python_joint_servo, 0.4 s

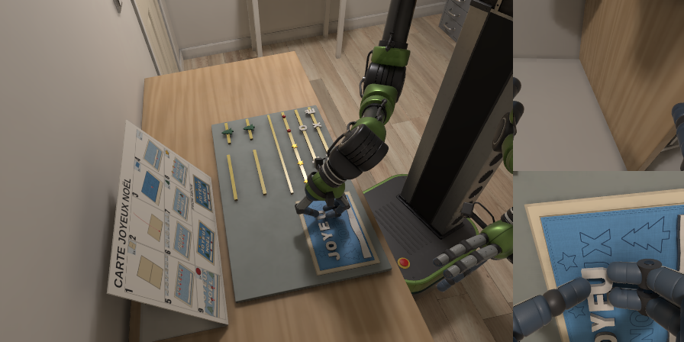R joints -39 24 85 -34 -85 -126, 557 86 28, 2 -1 -100, -95 32 -3, 12, tips 0 -15 130, 12 15 131, -12 15 131. L joints 35 -10 134 18 -99 -31, 492 371 144, 94 -5 -34, -34 2 -94, 126, tips 0 75 145, 12 -74 147, -12 -74 147. Torso joints 611. Base. Camera 869 469 776, -25 -61 -76, -88 47 -9
right.servo_j([-0.688, 0.412, 1.489, -0.602, -1.481, -2.202])
right.gripper.move(0.012)
right.move_thumb(0.000, -0.015, 0.130)
right.move_index(0.012, 0.015, 0.131)
right.move_middle(-0.012, 0.015, 0.131)
left.servo_j([0.614, -0.180, 2.344, 0.319, -1.729, -0.544])
left.gripper.move(0.126)
left.move_thumb(0.000, 0.075, 0.145)
left.move_index(0.012, -0.074, 0.147)
left.move_middle(-0.012, -0.074, 0.147)
torso.move(0.611)
base.move(0.000, 0.000, 0.000)

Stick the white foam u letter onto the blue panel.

right.servo_j([-0.691, 0.408, 1.478, -0.607, -1.474, -2.185])
right.gripper.move(0.000)
right.move_thumb(0.000, -0.011, 0.128)
right.move_index(0.012, 0.012, 0.130)
right.move_middle(-0.012, 0.012, 0.130)
